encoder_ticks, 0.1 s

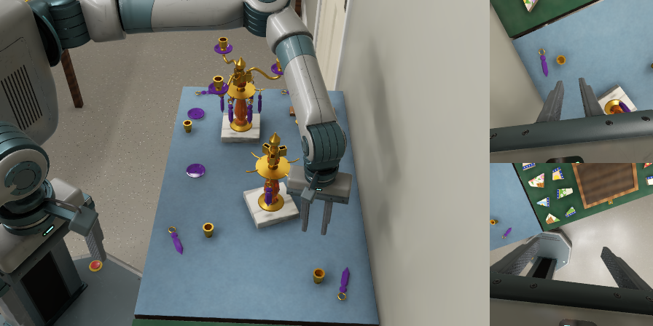R joints 109 47 -87 122 -70 97 -103, 478 -211 1180, 0 0 -100, 0 -100 0, 128. L joints 94 38 -115 86 93 -67 -27, 681 276 908, 3 1 -100, -96 -27 -3, 32. Torso joints 766. Base. Camera 893 -414 1821, -35 61 -71, 87 50 0
3293,2580,1055,3441,1254,3151,879,128,3116,2477,745,3022,3108,1284,1737,32,766,0,0,2048

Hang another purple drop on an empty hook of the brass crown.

3293,2580,1055,3440,1255,3151,878,128,3057,2369,757,2828,3124,1311,1645,32,766,0,0,2048
